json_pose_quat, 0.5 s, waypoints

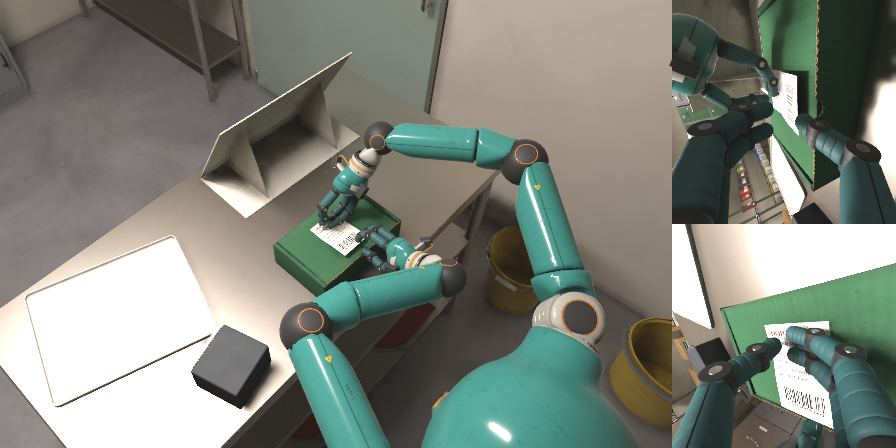R 635 -146 95, 13 57 -81, -16 -80 -58, 4, tips 0 -11 145, 12 10 147, -12 10 147. L 514 -148 114, 90 -1 -43, -42 12 -90, 20, tips 0 19 146, 12 -18 146, -12 -18 146. Base. Camera 30 428 1158, 43 -43 -79, -71 -71 0
{"right": {"position": [0.635, -0.146, 0.095], "rotation": [0.303, -0.948, 0.095, -0.038], "gripper": 0.004, "thumb": [0.000, -0.011, 0.145], "index": [0.012, 0.010, 0.147], "middle": [-0.012, 0.010, 0.147]}, "left": {"position": [0.514, -0.148, 0.114], "rotation": [0.398, -0.560, 0.632, -0.358], "gripper": 0.020, "thumb": [0.000, 0.019, 0.146], "index": [0.012, -0.018, 0.146], "middle": [-0.012, -0.018, 0.146]}, "base": [0.000, 0.000, 0.000]}

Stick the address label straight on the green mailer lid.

{"right": {"position": [0.634, -0.148, 0.081], "rotation": [0.299, -0.949, 0.097, -0.028], "gripper": 0.021, "thumb": [0.000, -0.012, 0.146], "index": [0.012, 0.029, 0.152], "middle": [-0.012, 0.026, 0.152]}, "left": {"position": [0.536, -0.070, 0.130], "rotation": [0.282, -0.650, 0.651, -0.274]}, "base": [0.000, 0.000, 0.001]}
